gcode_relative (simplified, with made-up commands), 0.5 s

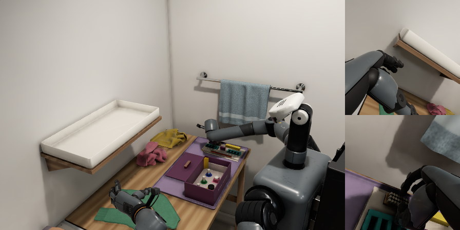R 663 -473 27, 11 -12 -99, 0 -99 12, 5, tips 17 30 107, 25 59 109, 6 44 65, -13 41 58. L 458 359 311, 57 -77 -28, -81 -57 -10, 96, tips 17 13 122, 29 -106 123, 6 -107 125, -18 -107 121. Base. Camera -204 837 974, 62 -65 -43, -74 -67 -4

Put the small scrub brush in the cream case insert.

T1 G91 G1 X0.7 Y-0.4 Z-5.3 A6.0 B4.1 C0.2 S0.0
